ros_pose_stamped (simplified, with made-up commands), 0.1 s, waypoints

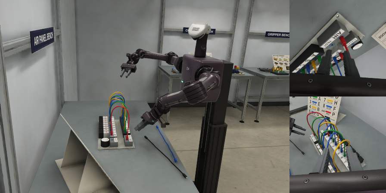R 497 -309 346, 44 76 -47, 87 -50 0, 33. L 455 118 113, 67 -18 -72, 63 65 42, 23. Base. Camera 705 1451 742, -20 -93 -30, -98 19 5
right_pose: {position: {x: 0.4974, y: -0.3088, z: 0.3457}, orientation: {x: -0.742, y: -0.429, z: -0.445, w: 0.258}}
right_gripper: {position: 0.0332}
left_pose: {position: {x: 0.4551, y: 0.1179, z: 0.1131}, orientation: {x: 0.412, y: 0.831, z: 0.073, w: 0.367}}
left_gripper: {position: 0.0232}
base: {forward: 0.0000, left: 0.0000, turn_left: 0.000}

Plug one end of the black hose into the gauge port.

right_pose: {position: {x: 0.4975, y: -0.3086, z: 0.3459}, orientation: {x: -0.744, y: -0.428, z: -0.443, w: 0.258}}
left_pose: {position: {x: 0.4421, y: 0.1175, z: 0.1111}, orientation: {x: 0.645, y: 0.664, z: 0.107, w: 0.363}}
base: {forward: -0.0001, left: 0.0001, turn_left: 0.000}
